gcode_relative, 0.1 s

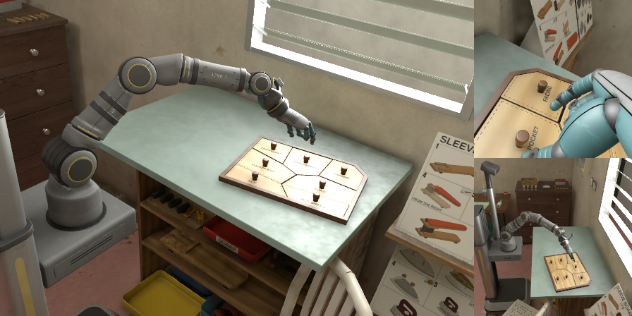R 585 -347 966, 45 -1 -89, 1 -100 2, 35, tips 12 7 105, 13 73 106, 5 37 58. Base. Camera -486 -850 1588, 71 48 -52, 59 -80 8

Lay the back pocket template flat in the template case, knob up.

G91 G1 X-14.5 Y10.0 Z11.3 A0.0 B0.0 C0.0 S47.7
